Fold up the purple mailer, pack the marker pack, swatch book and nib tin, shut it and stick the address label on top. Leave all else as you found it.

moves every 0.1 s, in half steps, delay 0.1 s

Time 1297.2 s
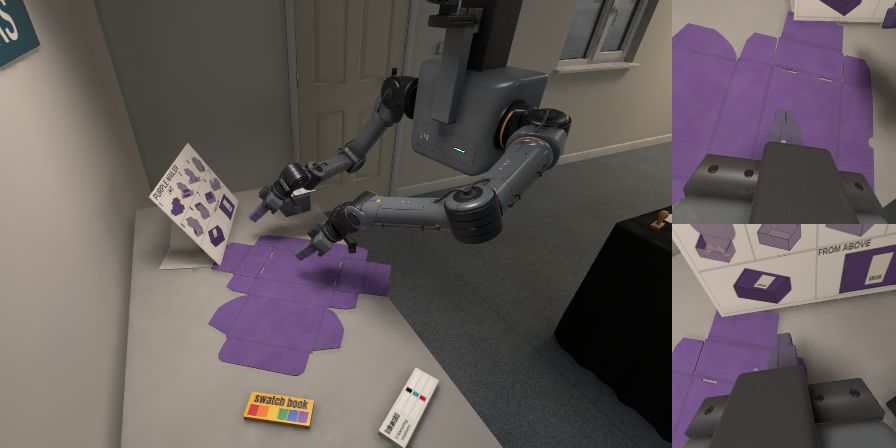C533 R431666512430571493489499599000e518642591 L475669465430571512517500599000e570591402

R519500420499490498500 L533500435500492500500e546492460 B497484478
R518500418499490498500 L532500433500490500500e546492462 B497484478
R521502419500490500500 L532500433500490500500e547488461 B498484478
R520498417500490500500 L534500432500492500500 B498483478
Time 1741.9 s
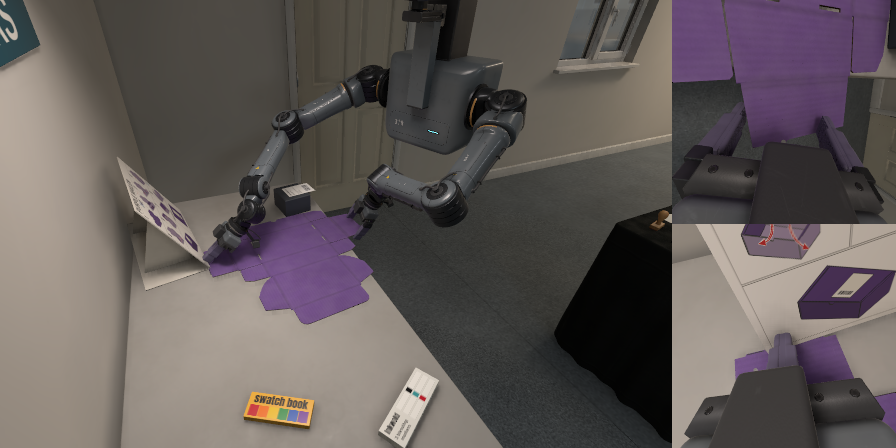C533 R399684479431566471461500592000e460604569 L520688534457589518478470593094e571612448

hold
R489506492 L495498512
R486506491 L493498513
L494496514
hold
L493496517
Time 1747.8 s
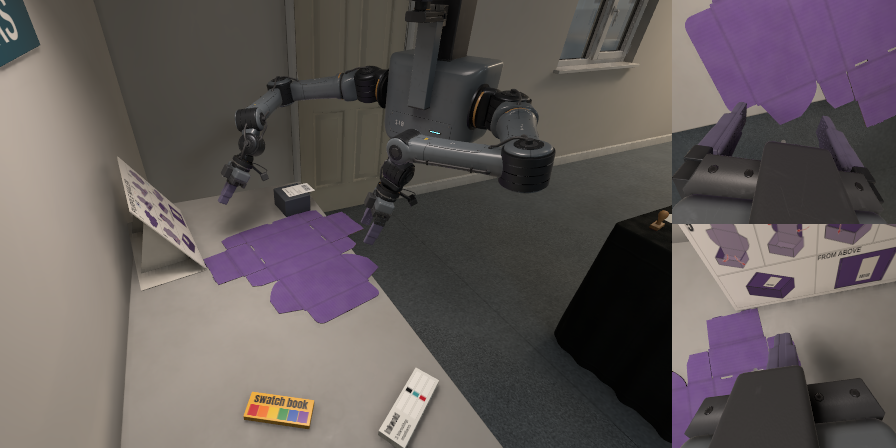C533 R409651510452582469446500584000e451583608 L528653473466594499496500600094e601574423

B502506555
B502505545
B501503530
hold
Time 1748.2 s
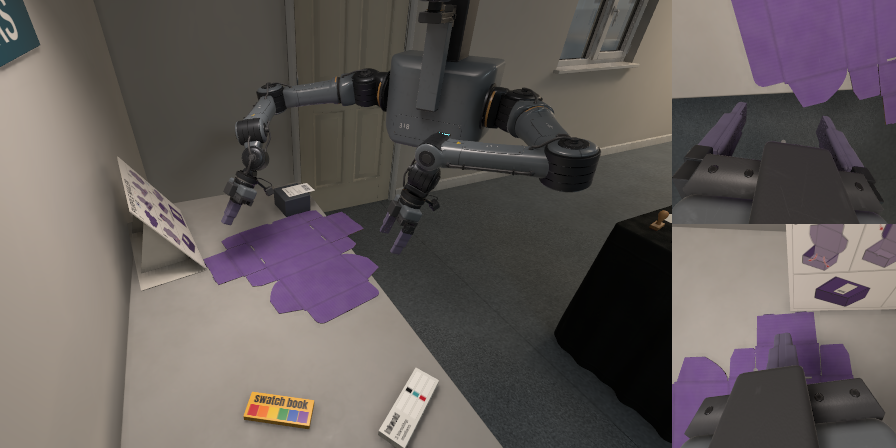C533 R419651483456582463435500576000e445583583 L542653464466594494482500598094e623574425

hold
R497500504
hold
hold
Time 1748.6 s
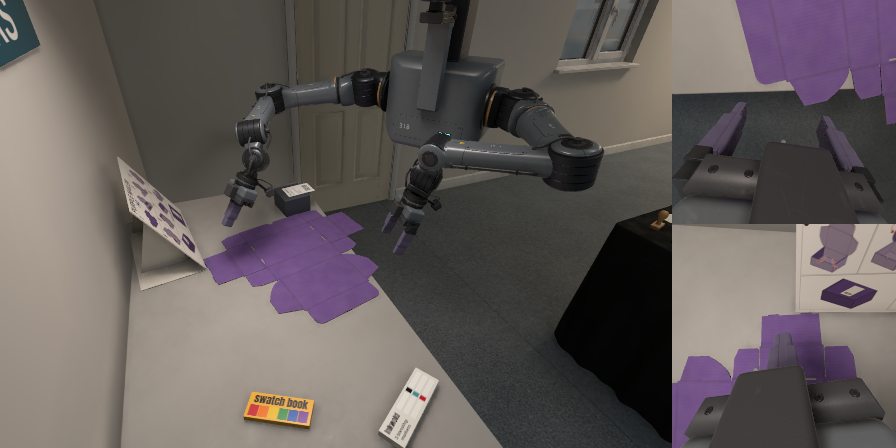C533 R420651480457582462434500575000e445583580 L543653463466594494480499598094e626574426

hold
hold
R502502495506490503500 L491504518501500497460
R506506490514478506500 L487508539502498495460
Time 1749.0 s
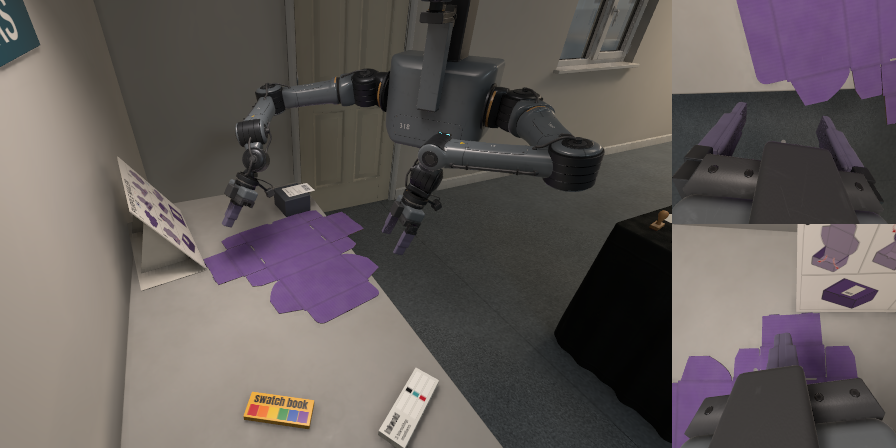C533 R420651479457582462433500574000e445583580 L544653463467594494480500598094e626574426

R507506487523468508500 L478510557502498492460e421478513
R506506486525460509500 L471512570502498487500e394468522
R507508483526456511500 L466514581504496482460e377460540
R504506486526454511500 L465518593505494479460e371470555
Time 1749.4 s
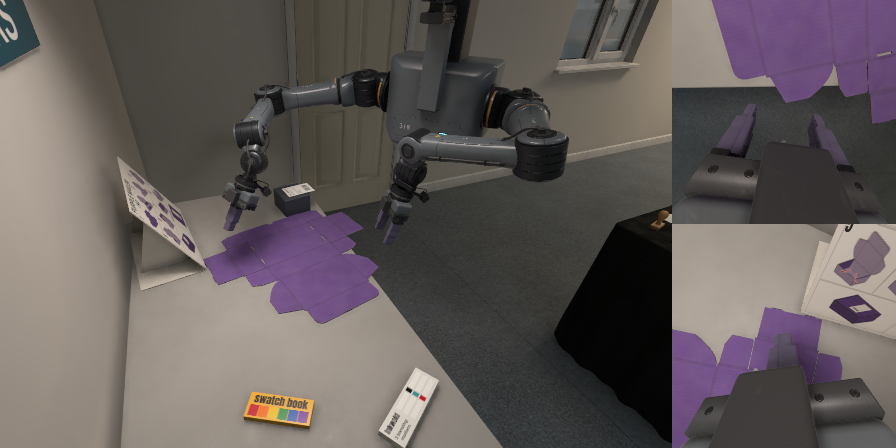C533 R422653476462585465416484552000e445583575 L538656477474597495478499598063e609571429

R508506489527452508500e501488468 L465518596505494479460e374472566
R506506490527452508500 L465518596507494478460e389484572
R505508488525452509500 L466522590505496479500
R507508487524452507500 L467524588504496482500
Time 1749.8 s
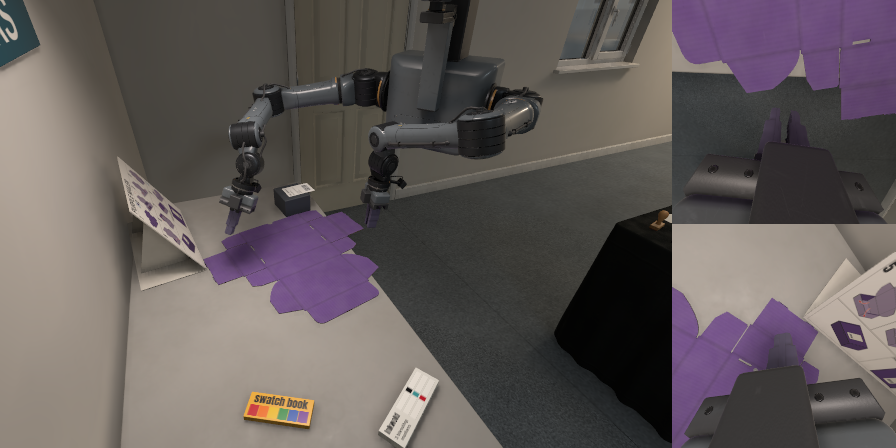C533 R423654473467590470406470514000e445581568 L530660498491600498474499596005e582565443

R508506489523452506500 L470522577504496486500
R507504487523450506500 L476522562502498492500
R505506488522448507500 L483520545
R506506490522450507500 L489514531
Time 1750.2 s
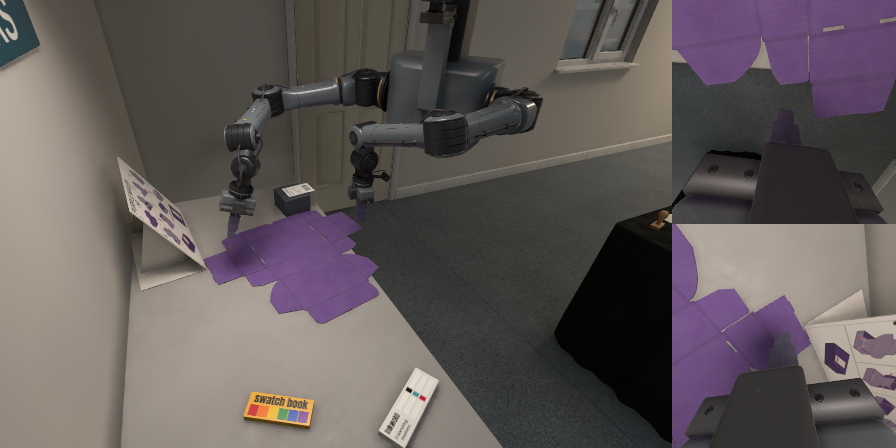C533 R425656471473593475410467472000e446580561 L524665514500600500472500596000e566571458

R508506489521450505500 L495508516
R505506488520448503500
R505506488519448501500
R506504490519448501500
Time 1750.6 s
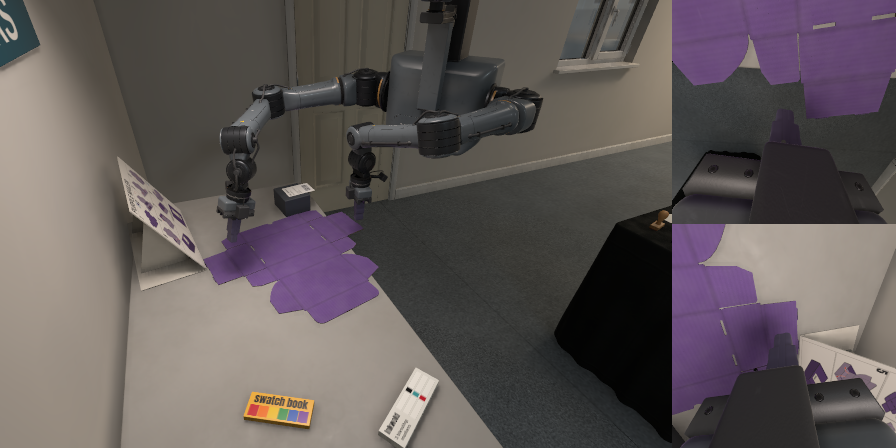C533 R426657468479596481430472435000e447578554 L523667517500600500472500596000e564572461

R504506491517448502500e509486466
R506506490516448501500e510484468
R505506488515446499500
R506506490515446499500
